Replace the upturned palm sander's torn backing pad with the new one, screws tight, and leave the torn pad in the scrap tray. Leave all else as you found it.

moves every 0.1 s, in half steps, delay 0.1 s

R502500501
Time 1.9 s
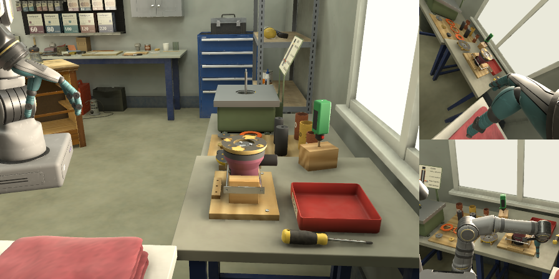C520 R416546438500600500598500522081t513490603i518589604m503590605e361495502

R503496500
R503486500e500486500
R503476500e500478500
R502476501e500474500
R500486500
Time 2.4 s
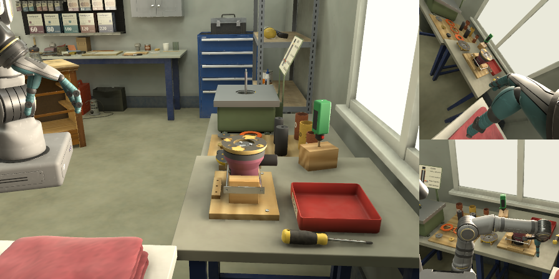C520 R416544438500600500598500522081t513490603i518589604m503590605e361492502

hold
hold
hold
hold
B505503498
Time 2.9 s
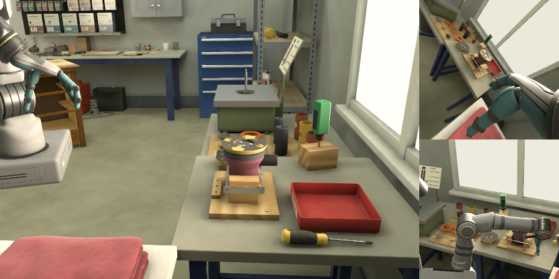C520 R416543438500600500598500522081t513490603i518589604m503590605e361491502

B512507494
B522512488
B532517484
B541522480
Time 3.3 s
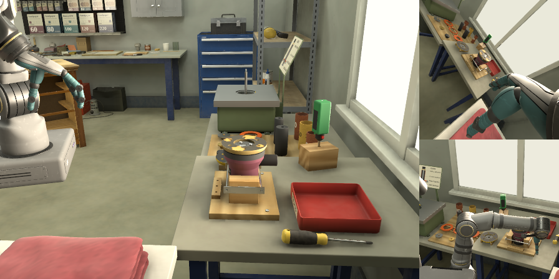C520 R418543440500600500598500521081t513490603i518589604m503590605e365491505

B547526476
B553528473
B558530470
B562532469
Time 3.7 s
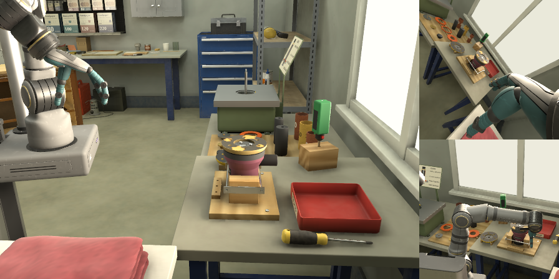C520 R429543449500600500599500514081t513490603i518589604m503590605e380491517

B564534468
B565534468
B564533468
B561532469
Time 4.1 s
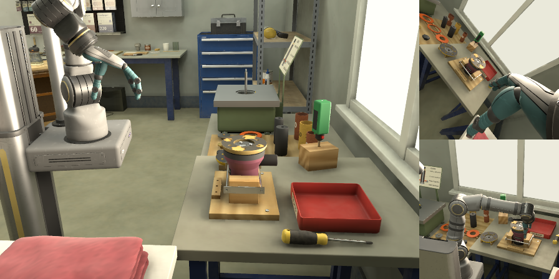C520 R446543460500600500600500505081t513490603i518589604m503590605e404491532

B556530471
B551527474
B544523477
B536520481
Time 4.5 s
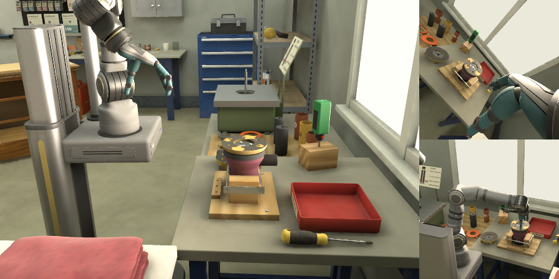C520 R463543469500600500600500497081t513490603i518589604m503590605e426491543

B527515486
B518510491
B509505496
hold
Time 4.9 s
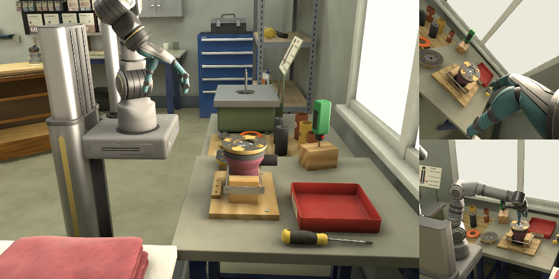C520 R472543473500600500600500492081t513490603i518589604m503590605e438491549

R498500499
hold
hold
R518502509t500501501i500499501m500498500
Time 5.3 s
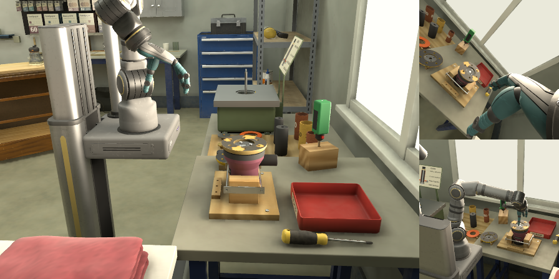C520 R471543472500600500600500492081t513490603i518589604m503590605e438491549

R536506519500498500500t500507501i500493501m500493500
R567510539500494500500t500511501i500489501m500488500
R591516553500492500500t500508502i500495501m500496500
R610518564500492500500t500502500i500504499m500499500
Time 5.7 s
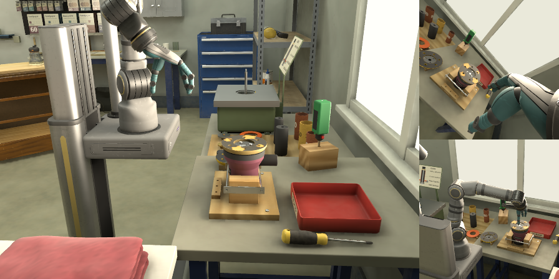C520 R476544475500600500600500493073t513496604i518581607m503583605e438491550

R621522570500492500500t500502500i500501499m500497500
R626522574501490498500
R627522575501490498500i500498499
R627522575501490498500i500498500
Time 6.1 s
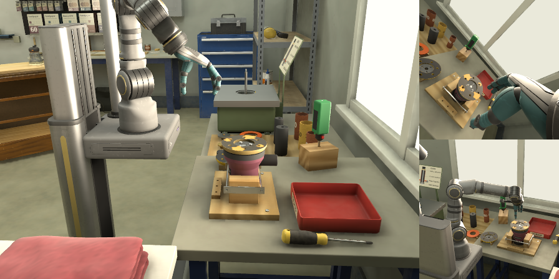C520 R494547485500600500600500498066t513500605i518580606m503579605e437491554

R627522575500490497500t500510501i500495501m500496500
R627522575500490497500t500500499i500498500m500499500
R626522574500490497500t500504500i500497500m500498500
R626522574501490498500t500496499i500501499m500502500
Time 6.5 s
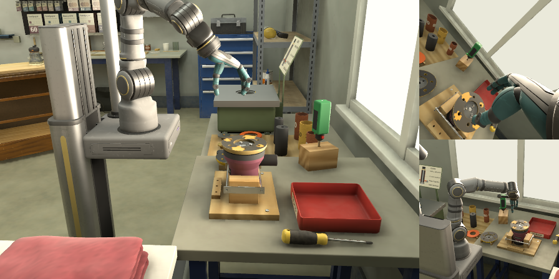C520 R517551498501600500600499504059t513505605i518576606m503576605e442491553

R626522574501490498500
R626524574501490498500
R626524574498490499500
R627524575498490499500t500499500
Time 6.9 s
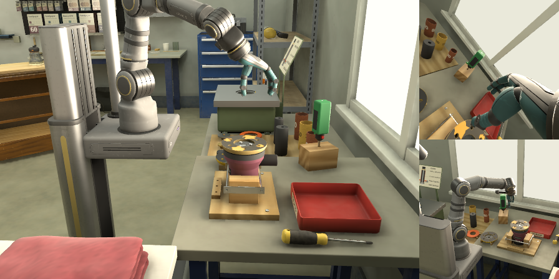C520 R537555510501600501600499510063t513502604i518577605m503577605e451493549

R627522575500490497500
R626522574501492498500
R626522574501492498500
R626522574501492498500
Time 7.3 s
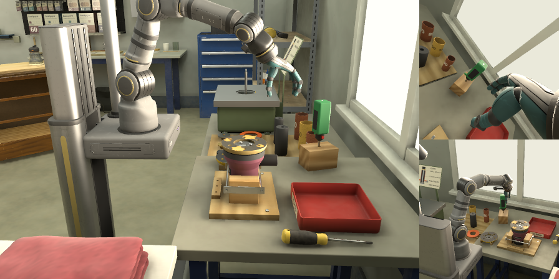C520 R554558520501600500599499515064t513501604i518577605m503577605e460496547

R626522574500490497500
R621522570500490497500
R614520566500490497500
R594518553
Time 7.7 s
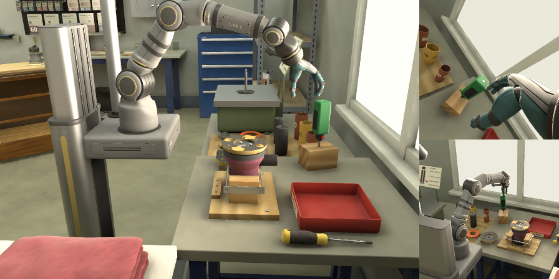C520 R574561532501600501598499520064t513501604i518577605m503577605e475504546

R571512540
R541508523500498497500
hold
hold
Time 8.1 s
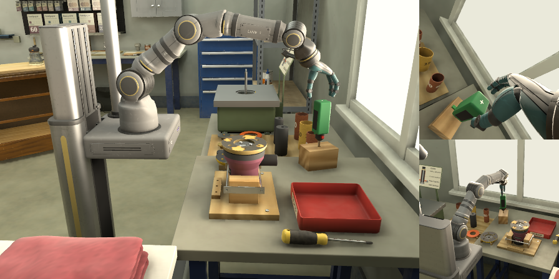C520 R587564539502600501597498522064t513501604i518577605m503577605e485514547

hold
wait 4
R500498497
hold
hold
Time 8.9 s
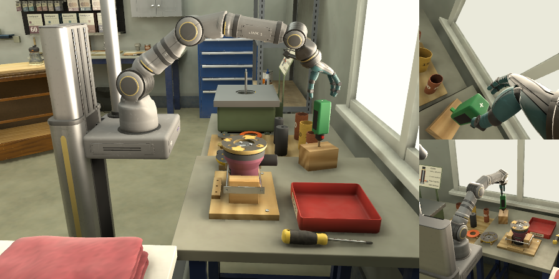C520 R588564539503600501597497523064t513501604i518577605m503577605e486514547

hold
hold
R504512498502498501500
R505530497502496501500
R507556495
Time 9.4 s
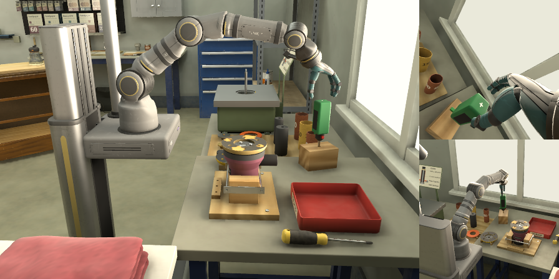C520 R588565539502600501597498524064t513501604i518577605m503577605e486515547

R504574495t500503500i500497500m500497500
R503578497t500505501m500499500
R500572497t501514500i500491500m500496499
R500560500t500503500i500497500m500499500
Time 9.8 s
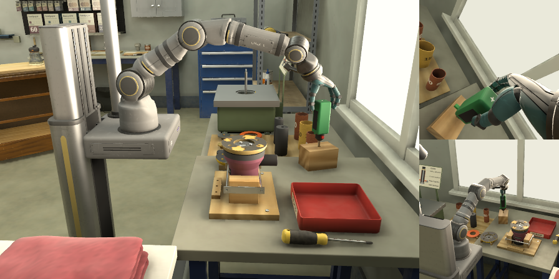C520 R589577539502600501597498525055t513507605i518573605m504575605e488518545

R500546500t500497499i500501500m500499500
R500530500
Rt500497500
hold
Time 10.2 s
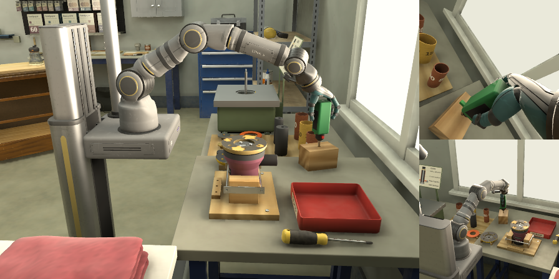C520 R589583539502600501597498524056t513505604i518573605m504574605e489519545

Rt500504500i500497500m500497500
Rt500501500i500494500m500495500
Rm500495500
Ri500501500m500495500
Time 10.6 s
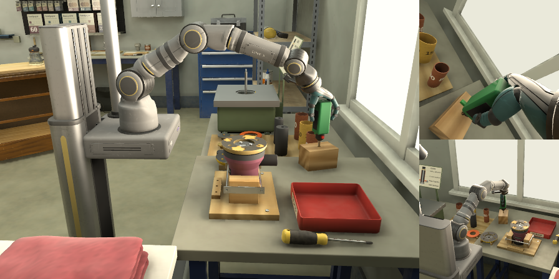C520 R589583539502600501597498524051t513506604i518569605m504570605e489519545

Rm500495500
Rm500495500
Rm500495500
Rm500495500
